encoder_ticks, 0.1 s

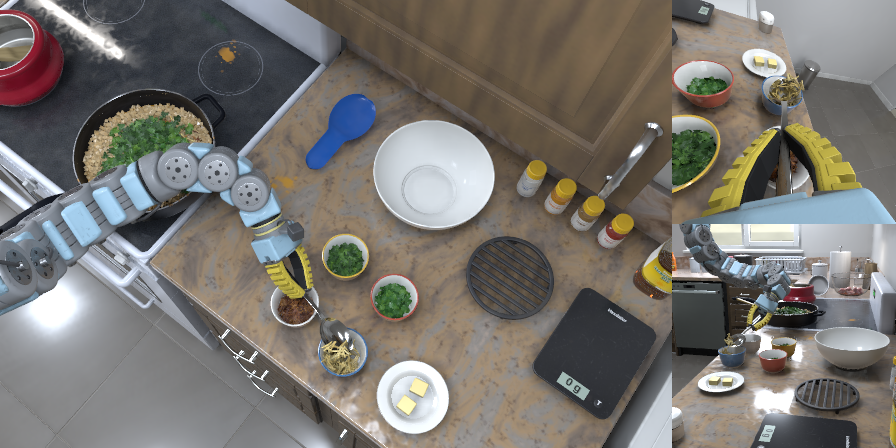R joints -49 5 -22 22 83 30 39, 480 308 104, 70 -43 -58, -12 -86 49, 3. Torso joints 536. Base. Camera 737 8 1375, -20 33 -92, 87 48 -1
1488,2101,1802,2297,2995,2393,2491,3,536,0,0,2048

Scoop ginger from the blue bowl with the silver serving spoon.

1450,2095,1828,2285,2961,2389,2572,0,536,0,0,2048
